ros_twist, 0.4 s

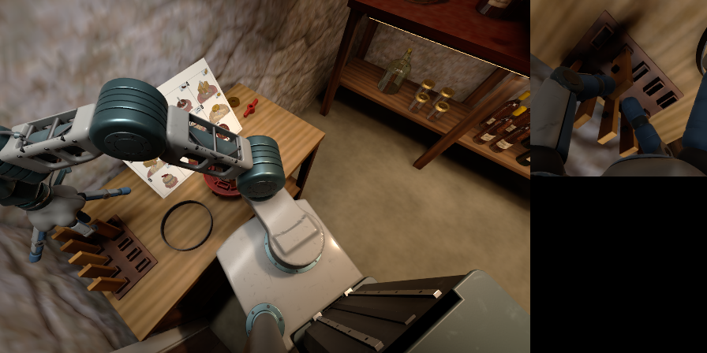R 394 454 147, -2 5 -100, -95 -30 0, 17, tips 0 -18 157, 124 0 139, 0 18 158, -124 0 138. Base. Camera -5 129 737, 40 -25 -88, -52 -85 0

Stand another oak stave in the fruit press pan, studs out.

twist: {linear: {x: 0.002, y: 0.000, z: -0.019}, angular: {x: 0.01, y: 0.01, z: -0.01}}
gripper: {position: 0.017}
thumb: {thumb_x: 0.000, thumb_y: 0.000, thumb_z: 0.000}
index: {index_x: 0.000, index_y: 0.000, index_z: 0.000}
middle: {middle_x: 0.000, middle_y: 0.000, middle_z: 0.000}
ring: {ring_x: 0.000, ring_y: 0.000, ring_z: 0.000}
cmd_vel: {linear: {x: 0.000, y: 0.000}, angular: {z: 0.000}}
